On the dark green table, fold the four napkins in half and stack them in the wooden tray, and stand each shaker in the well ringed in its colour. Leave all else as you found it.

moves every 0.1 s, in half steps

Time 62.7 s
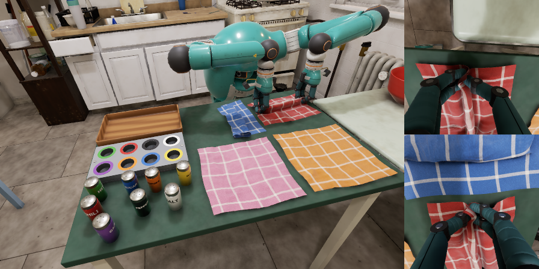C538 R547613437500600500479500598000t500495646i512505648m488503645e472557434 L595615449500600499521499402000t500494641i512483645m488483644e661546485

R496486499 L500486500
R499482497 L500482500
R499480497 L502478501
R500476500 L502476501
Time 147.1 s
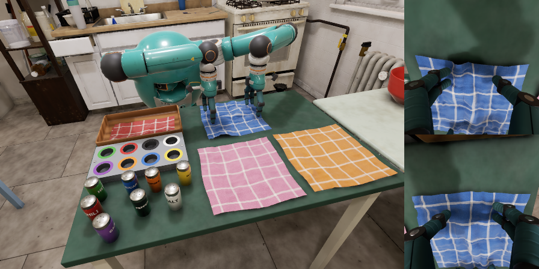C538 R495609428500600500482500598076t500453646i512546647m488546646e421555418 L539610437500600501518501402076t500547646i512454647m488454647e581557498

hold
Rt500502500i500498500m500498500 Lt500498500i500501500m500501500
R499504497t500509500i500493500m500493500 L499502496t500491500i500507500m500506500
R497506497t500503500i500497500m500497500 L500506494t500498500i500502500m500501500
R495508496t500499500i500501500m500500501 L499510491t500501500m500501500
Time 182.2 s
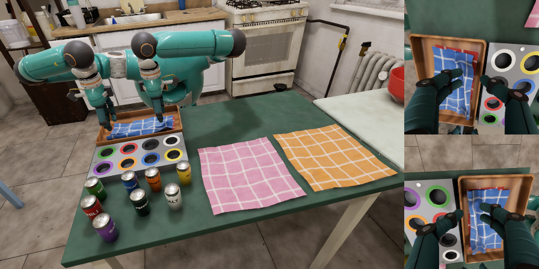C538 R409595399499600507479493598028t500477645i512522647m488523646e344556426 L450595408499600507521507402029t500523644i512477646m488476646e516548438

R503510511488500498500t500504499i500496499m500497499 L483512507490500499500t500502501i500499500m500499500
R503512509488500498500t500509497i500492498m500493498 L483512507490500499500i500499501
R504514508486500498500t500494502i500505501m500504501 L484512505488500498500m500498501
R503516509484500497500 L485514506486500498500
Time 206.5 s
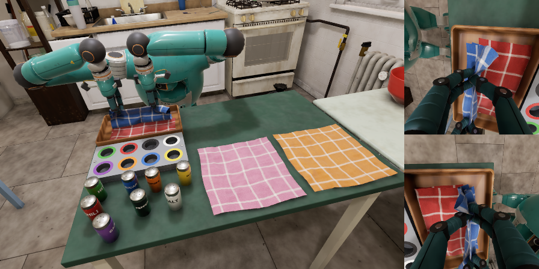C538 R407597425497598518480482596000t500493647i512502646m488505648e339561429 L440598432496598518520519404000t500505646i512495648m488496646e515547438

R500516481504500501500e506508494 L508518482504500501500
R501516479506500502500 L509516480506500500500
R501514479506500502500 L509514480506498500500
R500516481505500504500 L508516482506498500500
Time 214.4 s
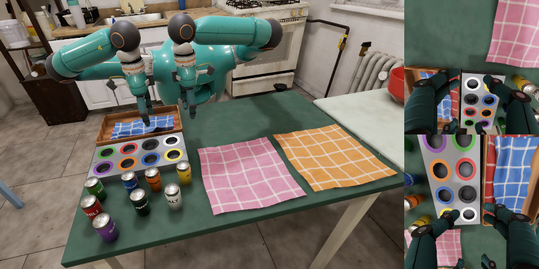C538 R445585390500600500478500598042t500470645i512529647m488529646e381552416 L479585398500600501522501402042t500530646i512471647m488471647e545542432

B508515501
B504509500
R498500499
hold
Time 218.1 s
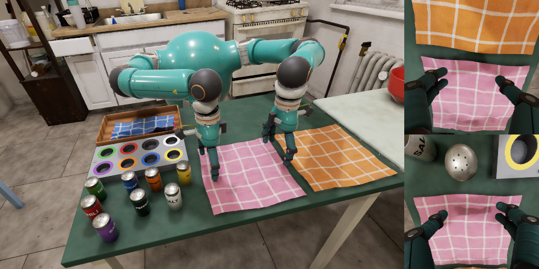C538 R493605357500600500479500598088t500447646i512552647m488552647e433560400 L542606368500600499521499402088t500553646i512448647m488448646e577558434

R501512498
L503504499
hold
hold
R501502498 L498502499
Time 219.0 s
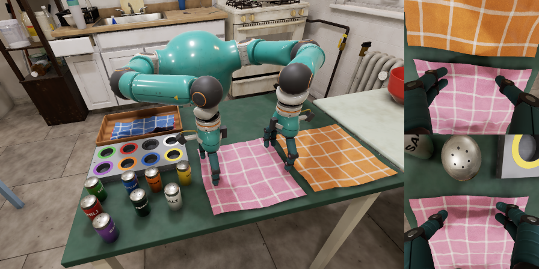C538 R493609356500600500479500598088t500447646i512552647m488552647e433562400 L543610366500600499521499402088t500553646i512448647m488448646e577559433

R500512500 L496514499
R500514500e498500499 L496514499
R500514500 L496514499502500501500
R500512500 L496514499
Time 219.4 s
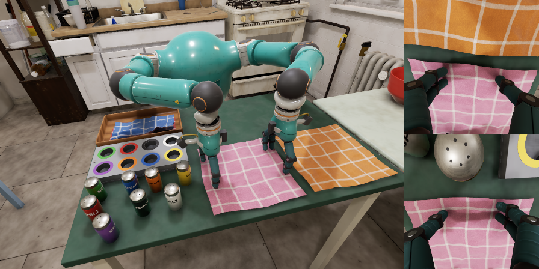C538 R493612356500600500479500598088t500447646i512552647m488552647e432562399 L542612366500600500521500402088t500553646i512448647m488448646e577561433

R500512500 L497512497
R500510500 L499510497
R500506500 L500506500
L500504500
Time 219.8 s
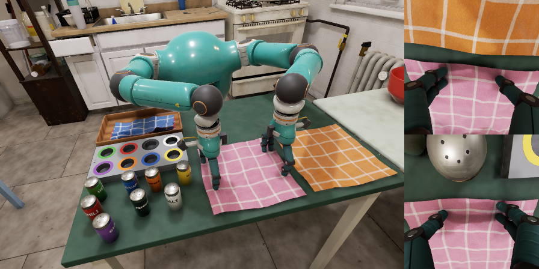C538 R493614356500600500479500598088t500447646i512552647m488552647e432563399 L542615366500600500521500402088t500553646i512448647m488448646e577562432

Rt500507500i500496500m500496500 Lt500493500i500504500m500504500
Rt500514500i500488500m500488500 Lt500485500i500512500m500512500
Ri500488500m500488500 Lt500487500m500512500
Rt500508500i500488500m500488500 Lt500493500i500512500m500512500
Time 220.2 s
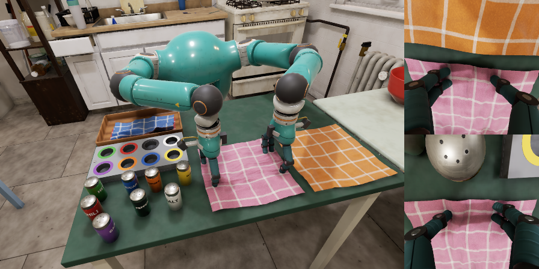C538 R493614357500600500479500598068t500457646i512544646m488542646e432563399 L542615366500600500521500402068t500542646i512455646m488458646e576562432

Ri500488500m500488500 Lt500496500i500512500m500511500
Rt500504500i500489500m500495500 Lt500497500i500512500m500505500
R499504497t500504500i500495500m500495500 Lt500496500m500505500
Rt500505500i500495500m500495500 Lt500495500i500505500m500504500
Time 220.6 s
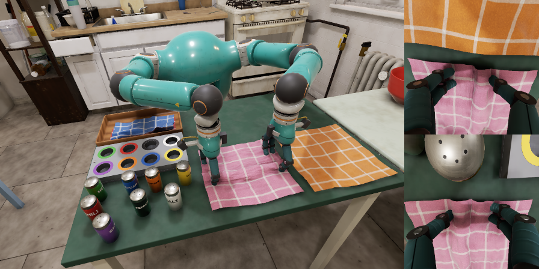C538 R493614357500600500479500598058t500461646i512537647m488536647e432563399 L542615366500600501521501402058t500538646i512462647m488465647e576562432

Rt500505500i500495500 Lt500495500i500505500
Rt500501500i500499500m500499500 Lt500496500
Rt500513497i500490498m500490498
Rt500525493i500480496m500481496
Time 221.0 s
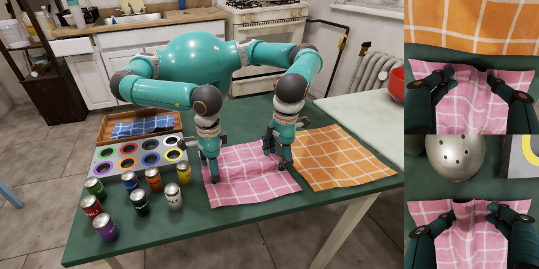C538 R493614357500600500479500598044t500470644i512533646m488530646e432563399 L542615366500600501521501402053t500535646i512462647m488467647e576562432

Rt500532488i500473493m500474493
Rt500521493i500480495m500481495
Rt500484506i500510504m500511504 Li500501500
Rt500474509i500519505m500521505 Lt500487497i500509499m500509498
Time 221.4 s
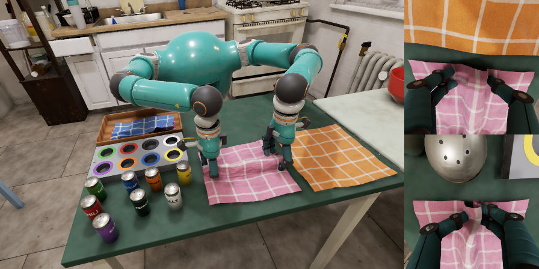C538 R493615356500600500479500598018t500483642i512519644m488518644e432564399 L542615366500600501521501402052t500534646i512461647m488468647e576562432

Ri500518504m500519504 Lt500477493i500518497m500517496
Rt500489502i500512502m500512502 Lt500475492i500522496m500519495
Rt500493501i500508501m500508501 Lt500486496i500515497m500512497
Ri500507501m500507501 Lt500497501i500506500m500505501
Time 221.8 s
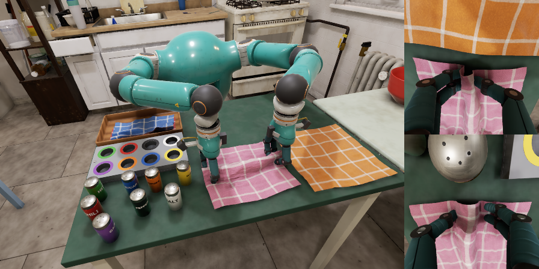C538 R493614356500600500479500598046t500468645i512531646m488531646e432563399 L542615366500600500521500402009t500509639i512481643m488486642e577562432

R500500500t500496501i500507501 L500500500t500503503
Rt500497500m500505501 Lt500502503m500501502
Rt500499500 Lt500499501i500502500m500503500
Rt500501500m500501500 Lt500497500i500503500m500503500
Rt500502500i500501501m500499500 Li500503500m500503500
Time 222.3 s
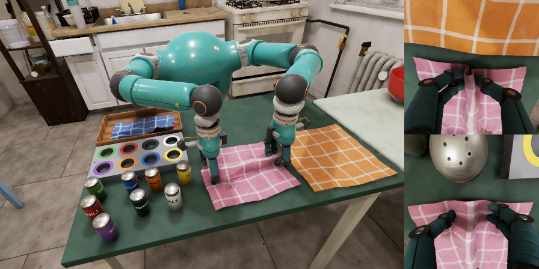C538 R493614356500600500479500598053t500465646i512535647m488535647e432563399 L542615366500600500521500402008t500511642i512482644m488488644e577562432

hold
Ri500500501 Lt500500501i500501501
Ri500500499m500498500 Lt500502502i500499501m500500501
Ri500500499 Lt500498500i500502500m500503500
R500504500i500499500 Lt500487494i500511497m500511496
R500504500t500502500i500499500m500498500 Lt500477487i500519492m500519491
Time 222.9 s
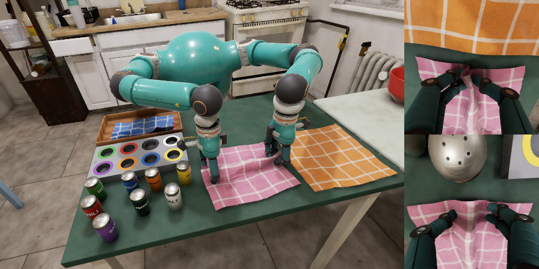C538 R493614356500600500479500598050t500466646i512534647m488533647e432563399 L542615366500600500521500402000t500506642i512487644m488492644e577562432

Rt500505500i500495500m500495500 Lt500479488i500519492m500518491
Rt500506500 Lt500480488m500518491
Rt500506500i500495500m500494500 Lm500519491
Rt500506500i500495500m500494500
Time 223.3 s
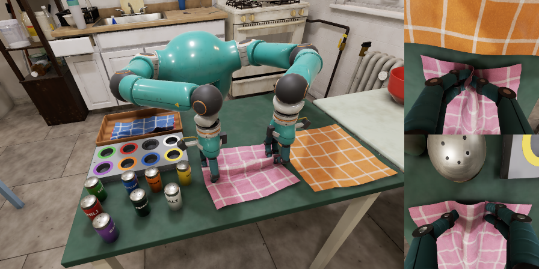C538 R493614356500600500479500598043t500470646i512530647m488531647e432563399 L542615366500600500521500402000t500503641i512491643m488493644e577562432

Rt500506500i500495500m500494500 L500500500i500515493
Rt500506500i500495500m500494500 Lt500481488
Rt500506499i500495500m500494499
Rt500507499i500495500m500493499
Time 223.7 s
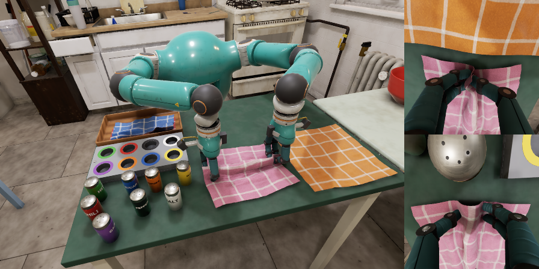C538 R493614356500600500479500598035t500475646i512525647m488528647e432563399 L542615366500600500521500402000t500503641i512492643m488493644e577562432

Rt500507499i500495500 Lt500480488
Ri500495500m500495500
Rt500505500i500494500m500495500 Li500515493
Rt500505500m500495500 Li500516493m500520490
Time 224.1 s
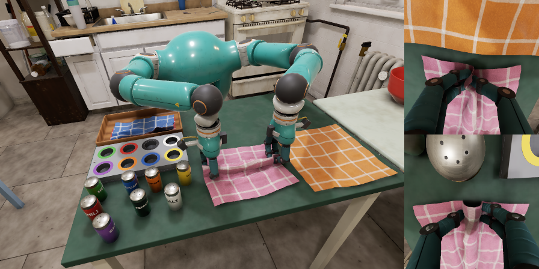C538 R493614357500600500479500598022t500482645i512522647m488521647e432563399 L542615366500600500521500402000t500503641i512491643m488493645e577562432

Ri500499499m500495500
Rt500505500i500499499m500495500 Lt500480487
Rt500505500m500495500 Li500516492
Rt500505500m500495500
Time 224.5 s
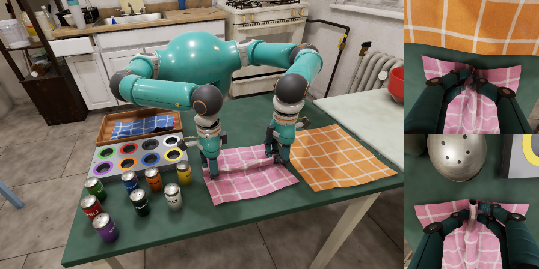C538 R493614356500600500479500598014t500487646i512522646m488515647e432563399 L542615366500600500521500402000t500503641i512492644m488493645e577562432

Rt500505500m500495500
Rt500500499m500495500
Rt500500499m500495500
Rm500495500
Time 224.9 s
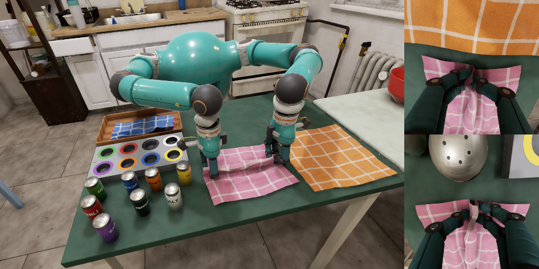C538 R493614356500600500479501598011t500488645i512521646m488510647e432563399 L542615366500600500521500402000t500503641i512492644m488493645e577562432

Ri500501500m500494500
hold
Rt500501500i500499500m500497499
Rt500513494i500489497m500489494
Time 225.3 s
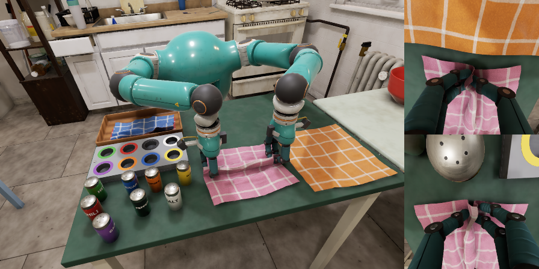C538 R493614357500600500479500598008t500489645i512521646m488507647e432563399 L542615366500600500521500402000t500503641i512492644m488493645e577562432

Rt500524487i500480493m500480489
Rt500527483i500477491m500477487
hold
Rm500477488
Rt500523485i500488495
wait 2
R499498497 L500498500
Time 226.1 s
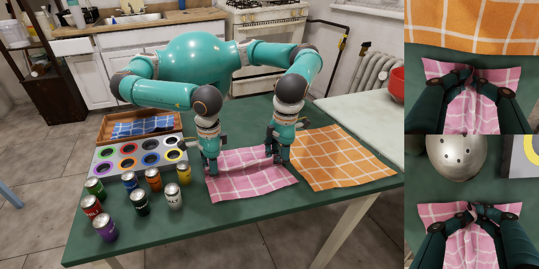C538 R493614356500600500479500598000t500495643i512508643m488504645e432563399 L542615366500600500521500402000t500503641i512492644m488493645e577562432

R501496498t500524485 L500496500
R500492500 L500492500
R500490500 L502488501
R500488500 L500486500
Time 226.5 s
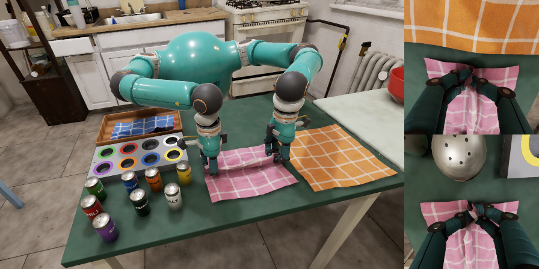C538 R493613356500600500479500598000t500495643i512508643m488504646e433563399 L542613366500600500521500402000t500503641i512492644m488493645e576561432

R500488500m500477487 L500486500
R500486500 L500484500
R500482500 L502482501
R500480500 L500480500
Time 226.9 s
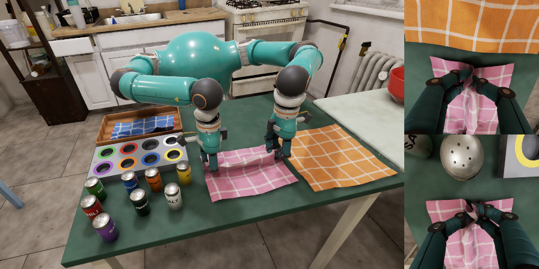C538 R494609356500600500479500598000t500496643i512508643m488504646e433561400 L542610366500600500521500402000t500503641i512492644m488493645e576560432

R500478500 L500476500
R500474500i500487494 L499472502
R499468502 L499468504
R498464506 L499464504
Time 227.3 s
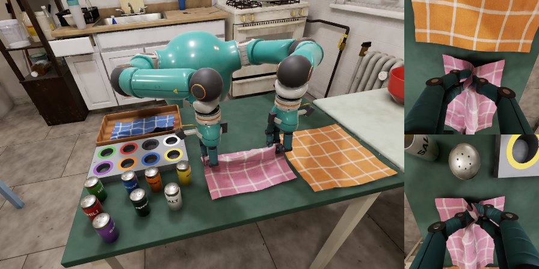C538 R494604356500600500479500598000t500496643i512508643m488504646e434559400 L541604366500600500521500402000t500503641i512492644m488493645e575557433

R500462506 L499462504
R498462506 L497462508
R499462510 L497462509
R497458516e497470508 L497460516
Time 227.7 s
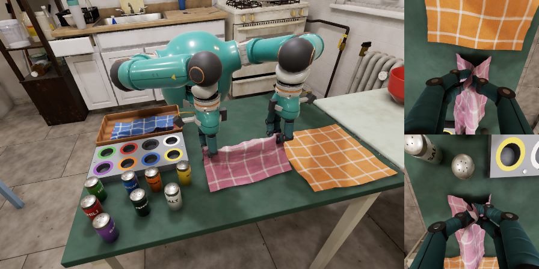C538 R493595358500600500479500598000t500496643i512508643m488504646e435555401 L541595368500600500521500402000t500503641i512492644m488493645e574553433

R497456522e493468508 L497458522
R495456534e485474506 L495456534
R493458542 L493458540
R489466545 L489466545
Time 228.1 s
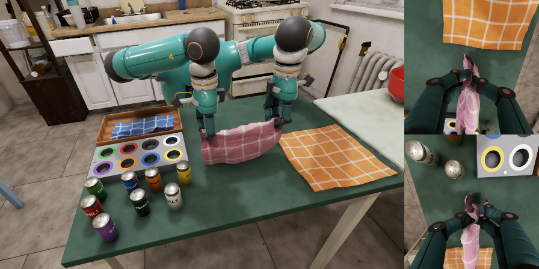C538 R492586365500600500479500598000t500496643i512508643m488504646e431549403 L540586375500600500521500402000t500503641i512492644m488493645e577548437

R484472547 L484474547
R477480549e460486506 L479482550
R470486551e454472512 L472486552
R465490554e447476514 L465488554
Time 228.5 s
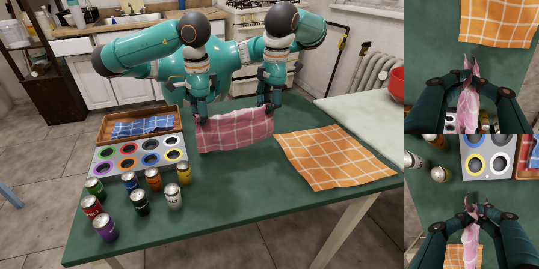C538 R488581376500600499479501598000t500496643i512508643m488504646e422545405 L535581386500600500521500402000t500503641i512492644m488493645e582546440

R460492556e446490512 L460490556
R456494557e446496512 L458494558
R456494557e447496514 L456494557
R457496555e448494517 L455494555
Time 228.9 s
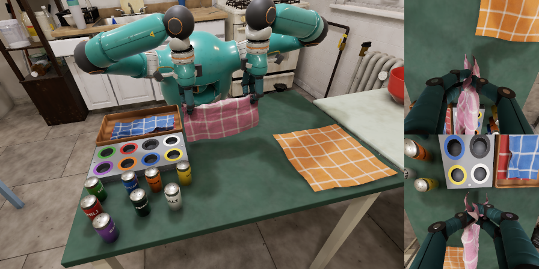C538 R478579389501600499479501598000t500496643i512508643m488504646e409543408 L526580399500600500521500402000t500503641i512492644m488493645e583543442

R457498553 L458498551
R456498549 L459500548
R458500545 L460500546
R459500541 L458498543
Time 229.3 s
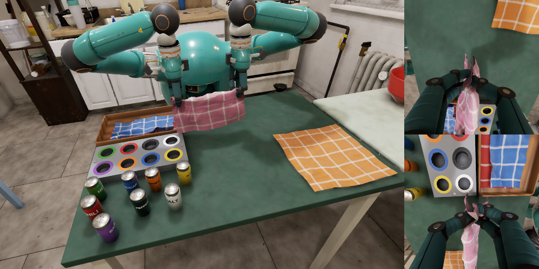C538 R469579400501600499479501598000t500496643i512508643m488504646e398543412 L517579410500600500521500402000t500503641i512492644m488493645e581541443

R460500539501500503500 L457498541e482484498
R460500537 L460500537e480484498
R460500537 L460500537e480488496
R460500533 L459500535e477488494
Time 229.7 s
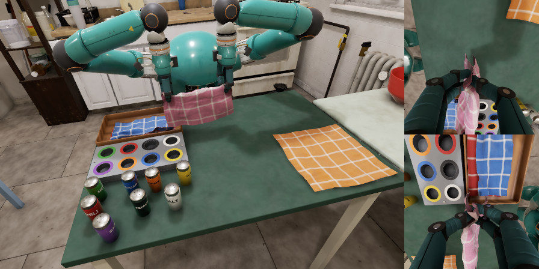C538 R461579407500600499479501598000t500496643i512508643m488504646e389543417 L509579417500600500521500402000t500503641i512492644m488493645e577538442

R460500531 L460500531
R463500530 L461500527
R463500528e463500528 L464498526
R465500524 L466500527
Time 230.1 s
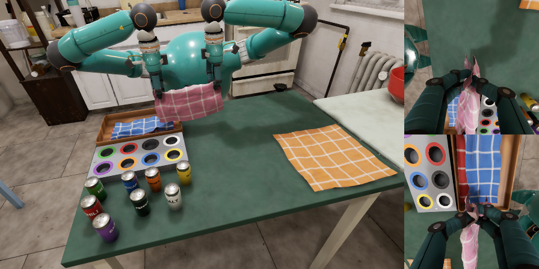C538 R451579415500600499479501598000t500496642i512508643m488504646e381544422 L499579425500600500521500402000t500503641i512492644m488493645e571535441

R467498523 L467500525
R470500520 L470500520
R471500518 L471500518
R473500517 L473500517
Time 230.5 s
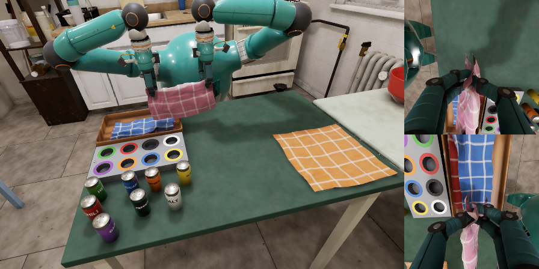C538 R445579419500600500479500598000t500496642i512508643m488504646e374545428 L493579429500600500521500402000t500503641i512492644m488493645e566533439

R477500513 L476500515
R477500511 L477498513
R480500510 L479498512
R489500507 L489500507
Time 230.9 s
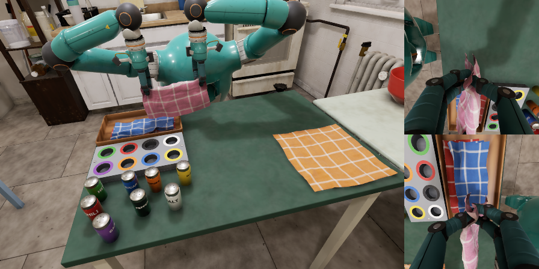C538 R440579422500600500479500598000t500496642i512508643m488504646e370546432 L487579433500600500521500402000t500503641i512492644m488493645e561532439

hold
hold
R500500500 L500500500
hold
